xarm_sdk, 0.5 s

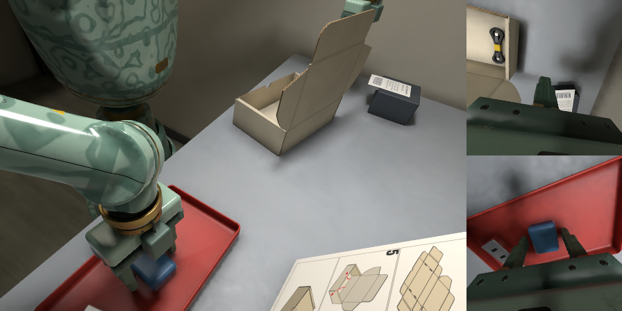R 388 -438 845, 7 -2 -100, 30 95 0, 64. L 594 235 980, 6 -3 -100, 43 90 0, 0. Base. Camera 531 -589 1263, -18 70 -69, 93 35 10
right.set_servo_cartesian([387.9, -438.1, 844.5, 179.7, 4.3, 162.6])
right.set_gripper_position(496)
left.set_servo_cartesian([594.4, 234.8, 980.0, 179.9, 3.8, 154.3])
left.set_gripper_position(0)
base.move(0.0, 0.0, 0.0)

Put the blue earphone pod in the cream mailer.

right.set_servo_cartesian([388.3, -437.9, 842.7, 179.7, 4.3, 162.5])
right.set_gripper_position(457)
left.set_servo_cartesian([594.5, 235.0, 979.7, 179.9, 3.8, 154.3])
left.set_gripper_position(1)
